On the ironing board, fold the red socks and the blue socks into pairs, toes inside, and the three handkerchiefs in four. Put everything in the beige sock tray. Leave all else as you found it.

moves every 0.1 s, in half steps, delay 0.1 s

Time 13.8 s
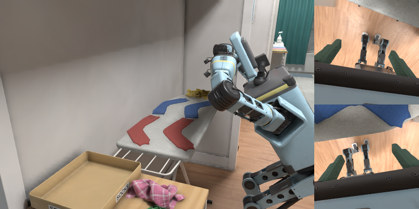C519 R597609647499600500531500595110e642580705 L583610560500600499531501595110e566579489

hold
E509501
E530502
E561504
E594507
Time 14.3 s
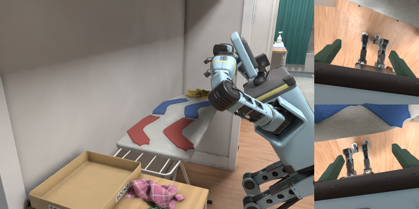C519 R597609647499600500531500595110e642580705 L583610560500600499531501595110e566579489

E621509
E638510
E644511
E637510
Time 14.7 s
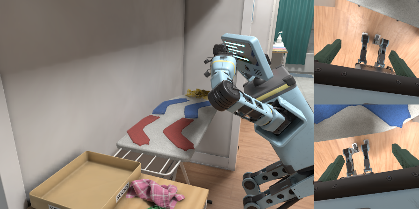C519 R597609647499600500531500595110e642580705 L583610560500600499531501595110e566579489

E619509
E590506
E555504
hold
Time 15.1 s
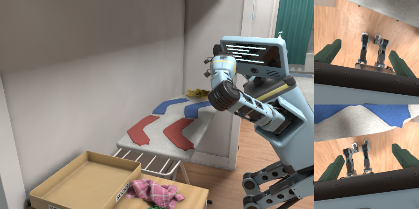C519 R597609647499600500531500595110e642580705 L583610560500600499531501595110e566579489

hold
hold
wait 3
E498500
E483506
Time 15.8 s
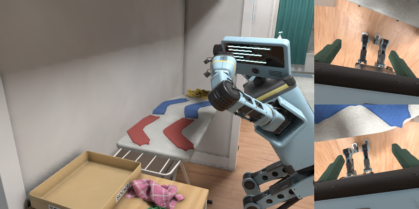C519 R597609647500600500531500595110e642580705 L583610560500600499531501595110e566579489

E455516
E422527
E396536
E386539
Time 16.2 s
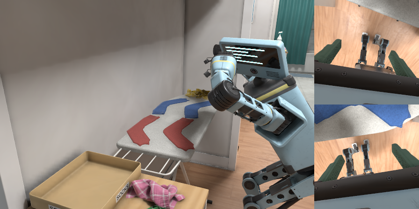C519 R597609647499600500531500595110e642580705 L583610560500600499531501595110e566579489

E395536
E423527
hold
hold
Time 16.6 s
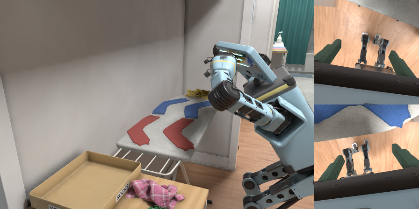C519 R597609647500600500531500595110e642580705 L583610560500600499531501595110e566579489

hold
hold
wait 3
B501501500
B503505500
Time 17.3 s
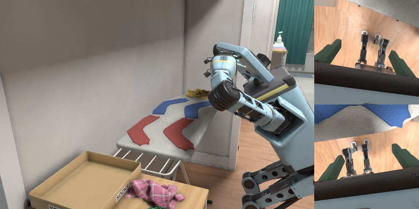C519 R597609647499600500531500595110e642580705 L583610560500600499531501595110e566579489

B506511500
B509517500
B512522500
B515526499
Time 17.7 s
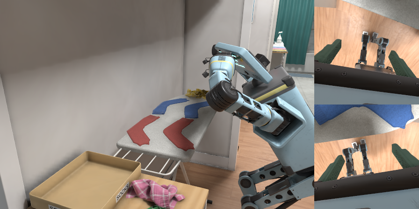C519 R594609643499600500531500595110e638580701 L580610557500600499531501595110e562579486

B518530499
B519533500
B520534500
B520535499
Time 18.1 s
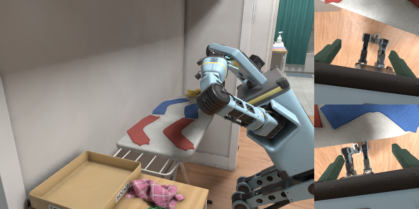C519 R582609633499600500532500595110e627580691 L568610547500600499531501595110e551579476

B519534499
B518533500
B517530500
B516527499
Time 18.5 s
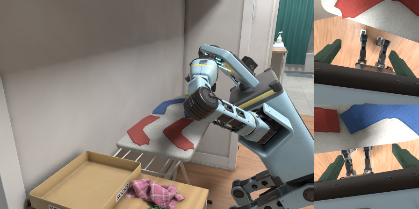C519 R570609622500600500532500595110e615580680 L555610535500600499531500595110e538579465

B513522499
B510517500
B506512500
B503506500
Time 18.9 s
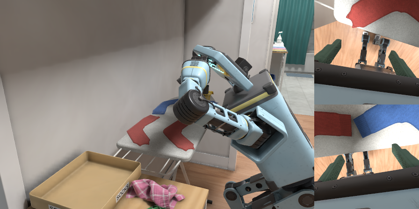C519 R561609614500600500532500595110e606580672 L546610527501600499531500595110e529579457

hold
hold
hold
hold
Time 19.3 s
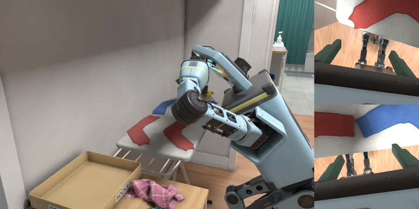C519 R560609613500600500532500595110e605580671 L545610526500600499531500595110e528579456

R496500499500500500497 L496500499500500500497
R484500499500502500500 L484500501500496500500
R468500497500502500495 L467502503500494500495
R455502493500502500500 L455502503500492500500
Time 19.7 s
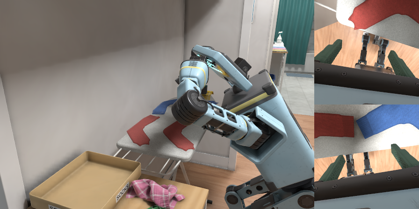C519 R558609613499600500532500595107e604580670 L544610527500600499530501595107e528579456

R444504493500504500495 L449502504500488500495
R436506494500506500500 L438504506500486500500
R428508493500506500492e458494469 L428508509500484500492
R416512491500506500500e453496464 L418512509500482500500
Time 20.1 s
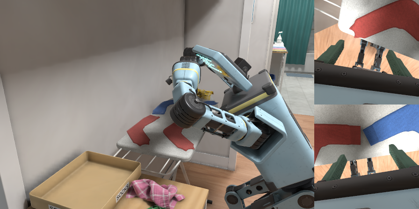C519 R547610611500600500535500594098e596580666 L533610527501600499522501598098e526582456

R409516490500508500491e446504459 L411516510502480502491
R401524488500510500500e440510454 L405522511502476502500
R400530490500510502490e441510450 L403528511500474502490
R402536491500510502500 L405532513500474502500
